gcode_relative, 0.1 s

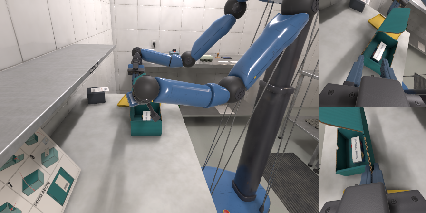R 629 -206 1026, 12 74 -66, 99 -15 2, 6. L 632 154 1078, 8 -84 -54, -95 -22 21, 40. Base. Camera 666 855 1387, -16 -89 -43, -99 16 3

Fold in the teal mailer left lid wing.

T1 G91 G1 X0.0 Y0.0 Z0.0 A0.0 B0.0 C0.0 S0.0
T2 G91 G1 X4.4 Y-1.2 Z-4.3 A2.8 B-3.3 C-2.6 S40.1
